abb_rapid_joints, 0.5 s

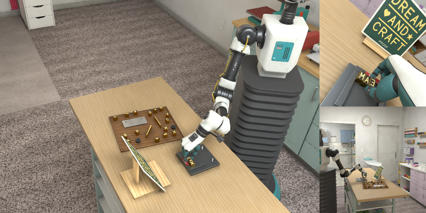R joints 17 14 85 -18 -79 55, 502 -412 40, 1 -2 -100, 55 -83 3, 7, tips 15 31 124, 15 63 125, 7 45 62, -10 43 56, -22 41 51. Torso joints 434. Base. Camera 1625 -472 1204, -79 -7 -61, -12 99 4
MoveAbsJ [17.4,13.7,84.5,-18.1,-79.3,54.7], vmax, fine, tool0;
g_MoveTo 7.2;
Set_thumb [14.8,31.5,124.3];
Set_index [15.3,62.7,125.0];
Set_middle [6.9,44.7,62.5];
Set_ring [-10.0,42.9,55.9];
Set_little [-21.9,41.4,51.0];
Set_torso [433.5];
Set_base [0.0,0.0,0.0];

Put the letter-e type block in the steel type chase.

MoveAbsJ [17.5,13.6,84.3,-17.9,-79.1,54.7], vmax, fine, tool0;
g_MoveTo 14.1;
Set_thumb [14.8,27.0,124.4];
Set_index [15.2,67.2,125.1];
Set_middle [6.9,44.8,62.4];
Set_ring [-10.1,43.1,55.8];
Set_little [-21.3,40.9,51.3];
Set_base [0.1,0.1,0.0];
